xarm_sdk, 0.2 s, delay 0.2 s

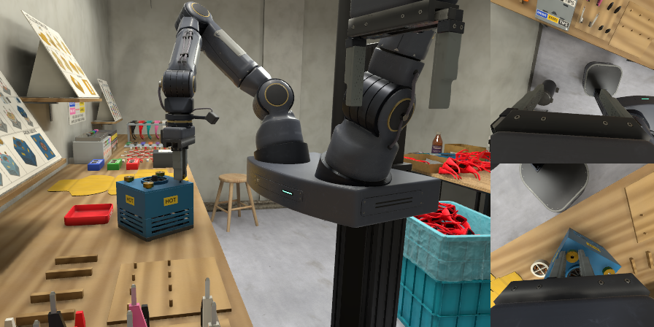R 369 -143 147, 0 0 -100, 61 80 0, 23. L 299 439 343, 0 0 -100, 0 -100 0, 110. Base. Camera 654 744 337, -46 -87 -17, -88 47 2
right.set_servo_cartesian([369.0, -142.7, 147.3, 179.8, -0.1, 142.7])
right.set_gripper_position(179)
left.set_servo_cartesian([299.2, 438.9, 343.0, 180.0, 0.1, 0.0])
left.set_gripper_position(850)
base.move(0.0, 0.0, 0.0)

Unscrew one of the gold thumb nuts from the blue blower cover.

right.set_servo_cartesian([368.7, -160.7, 174.1, 179.9, -0.1, 134.4])
right.set_gripper_position(80)
left.set_servo_cartesian([299.0, 438.8, 343.1, 180.0, 0.0, 0.0])
base.move(0.0, 0.1, 0.0)
